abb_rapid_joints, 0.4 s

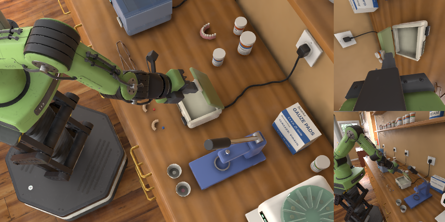R joints 3 48 11 109 -22 -14 50, 530 173 1004, 53 50 -68, -49 -47 -73, 0. Torso joints 304. Camera 628 -306 2010, -13 36 -93, 94 33 -1
MoveAbsJ [2.8,48.3,10.7,109.0,-22.0,-13.7,50.2], vmax, fine, tool0;
g_MoveTo 0.0;
Set_torso [304.3];

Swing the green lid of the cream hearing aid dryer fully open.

MoveAbsJ [-1.4,50.7,12.4,96.7,-18.2,-7.5,56.7], vmax, fine, tool0;
